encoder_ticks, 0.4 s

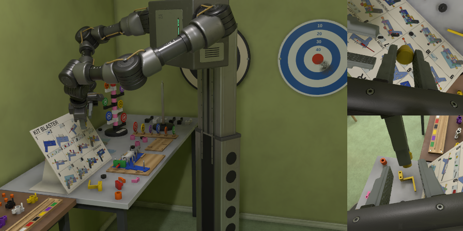R joints 72 57 -121 115 4 -4 61, 463 -178 293, 36 76 -55, 90 -43 0, 39. L joints 63 -6 -72 57 -74 -4 118, 483 -134 270, -23 -50 -84, 35 76 -55, 25. Torso joints 932. Base. Camera 992 1447 716, -50 -83 -25, -85 52 -3
2870,2693,674,3359,2097,1998,2738,39,2768,1985,1227,2698,1210,1998,3391,25,932,0,0,2048

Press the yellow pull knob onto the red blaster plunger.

2865,2678,678,3347,2098,2000,2741,39,2768,1985,1227,2698,1210,1998,3390,17,932,0,0,2048
